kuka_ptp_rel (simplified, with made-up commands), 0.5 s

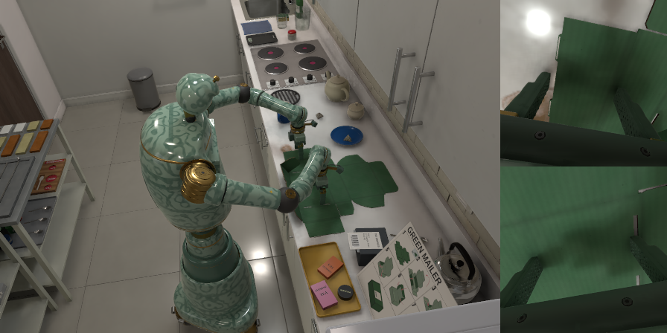R joints 71 9 -76 67 98 -109 91, 524 -37 15, 1 0 -100, 0 -100 0, 110. L joints 72 45 -80 88 105 -95 71, 504 247 19, 1 -8 -100, -1 -100 8, 80. Torso joints 380. Base. Camera 161 -1229 1273, 5 75 -66, 99 -14 -8

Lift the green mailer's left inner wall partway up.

R: PTP_REL {A1 -0.02, A2 0.09, A3 0.03, A4 0.04, A5 0.00, A6 0.04, A7 -0.08}
R: GRIP(110.0)
L: PTP_REL {A1 1.39, A2 -1.04, A3 -0.32, A4 1.02, A5 1.08, A6 -1.55, A7 2.19}
